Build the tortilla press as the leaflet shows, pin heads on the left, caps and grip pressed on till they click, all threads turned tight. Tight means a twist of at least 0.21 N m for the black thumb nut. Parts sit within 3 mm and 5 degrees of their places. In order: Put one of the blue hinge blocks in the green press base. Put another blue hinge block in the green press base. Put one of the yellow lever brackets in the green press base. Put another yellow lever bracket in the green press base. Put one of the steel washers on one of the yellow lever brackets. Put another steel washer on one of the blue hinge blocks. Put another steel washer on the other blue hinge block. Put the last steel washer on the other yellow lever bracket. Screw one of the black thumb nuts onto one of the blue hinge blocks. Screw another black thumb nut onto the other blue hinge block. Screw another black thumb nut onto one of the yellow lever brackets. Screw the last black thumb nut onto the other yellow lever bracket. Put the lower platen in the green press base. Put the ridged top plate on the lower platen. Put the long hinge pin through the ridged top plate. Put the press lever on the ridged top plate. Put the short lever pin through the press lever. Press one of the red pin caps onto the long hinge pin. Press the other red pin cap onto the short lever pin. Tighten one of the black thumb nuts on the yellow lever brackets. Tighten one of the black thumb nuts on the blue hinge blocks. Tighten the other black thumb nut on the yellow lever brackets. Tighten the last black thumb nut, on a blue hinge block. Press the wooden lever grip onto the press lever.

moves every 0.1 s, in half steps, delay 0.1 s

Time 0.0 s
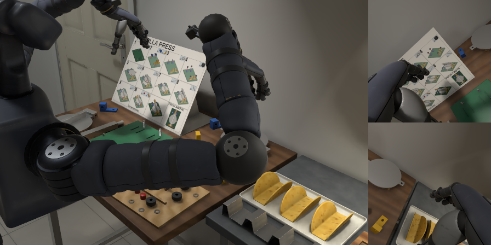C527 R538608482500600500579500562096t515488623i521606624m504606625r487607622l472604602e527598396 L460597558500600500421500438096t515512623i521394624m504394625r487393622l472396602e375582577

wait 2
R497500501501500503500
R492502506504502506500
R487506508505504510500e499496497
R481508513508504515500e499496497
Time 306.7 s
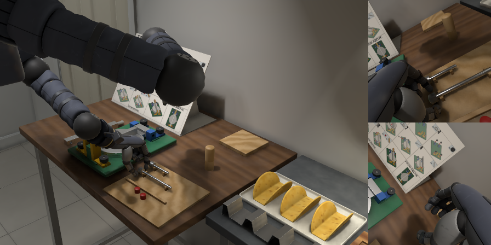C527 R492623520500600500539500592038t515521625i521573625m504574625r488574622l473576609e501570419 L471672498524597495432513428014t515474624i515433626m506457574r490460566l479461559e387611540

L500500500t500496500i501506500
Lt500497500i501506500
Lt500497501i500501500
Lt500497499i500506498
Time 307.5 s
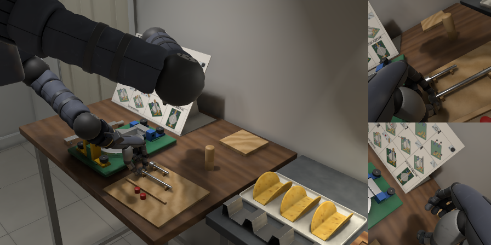C527 R492623520500600500539500592038t515521625i521573625m504574625r488574622l473576609e501570419 L471672498524597495432513428004t516468624i518441626m506457573r490460565l478461558e387611540

L497474503m500500497r500500497l501499497
L494448513t504475490m500500497
L483434541i505526488m500500497r500500497l500500498e487484553
L468436572501500496500i505526488m500500497r500500497l500500498e470478579
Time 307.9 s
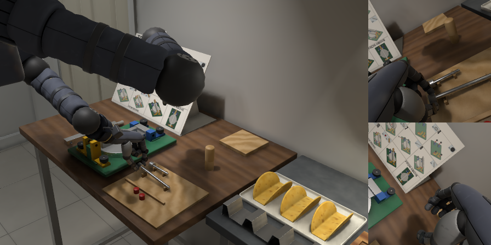C527 R492623520500600500539500592038t515521625i521573625m504574625r488574622l473576609e501570419 L470666499524597495432513428004t513468624i516442625m506456569r490460561l479460555e387611543

L459448594e452476590
L454462603501500496500t506474490m500500497r500499498l500499498e438474587
L453474605502500494500e431468583
L453482605502500494500e424464578
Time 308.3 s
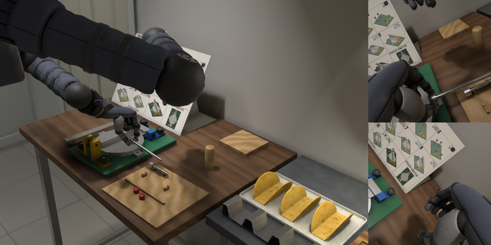C527 R492623521500600500539500592038t515521625i521573625m504574625r488574622l473576609e501570419 L462655517526596496433515428004t514468624i516441625m507456566r490460558l479460553e377606561

L453490607501500496500m500499498r499499499l500499499e420460571
L453494607501500496500e416458563
L453498607502500494500e417456555
L453502607502500494500r500499499e417454547
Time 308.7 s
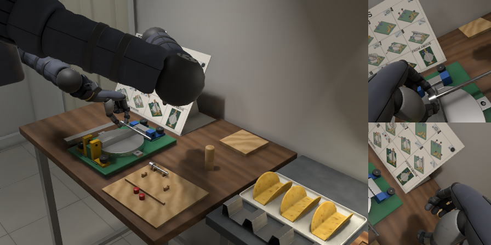C527 R492623520500600500539500592038t515521625i521573625m504574625r488574622l473576609e501570419 L452652540530595497433519428004t514468624i516441625m507455563r490459557l478459552e360597576

L451506606502500494500e419452537
L451510606e422454527
L451520604501500496500e429460519
L454528603502500494500e437468511
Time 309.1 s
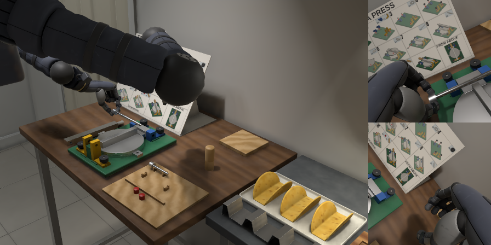C527 R491623521500600500539500592038t515521625i521573625m504574625r488574622l473576609e501570419 L442653563533594498434522428004t514468624i516441625m507455563r490458556l478458551e343587584

L458536591502500494500e451480503
L464542577501500496500e465492497
L477544551e484506493
L486540529501500498500e496514492
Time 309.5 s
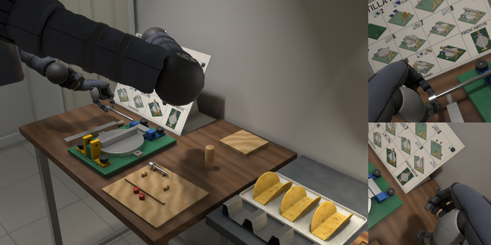C527 R491623521500600500539500592038t515521625i521573625m504574625r488574622l473576609e501570419 L433661583537593499434525429004t514468624i516442625m507455563r490458556l478458551e332582586

L495526509
hold
L500500500
hold
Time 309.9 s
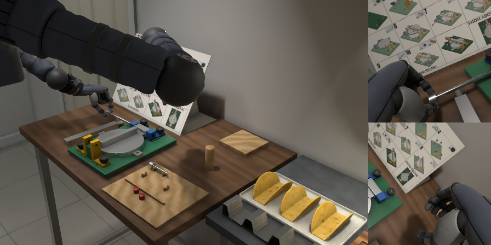C527 R491623520500600500539500592038t515521625i521573625m504574625r488574622l473576609e501571419 L431667587537593499435526429004t514468624i516442625m507455563r490458556l478458551e331584584

hold
L503500497499502497500
L508502494497506497500t506474489i505525489r500499499
L508502494495508496500
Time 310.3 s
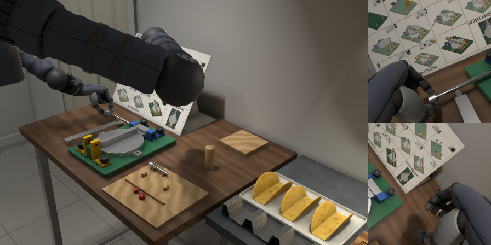C527 R491623520500600500539500592038t515521625i521573625m504574625r488574622l473576609e501571419 L432667587538593499434526429004t514468624i516442625m507455563r490458556l478458551e331585584

L508500494497508495500
L508500494499504497500
L509500492
L509500492
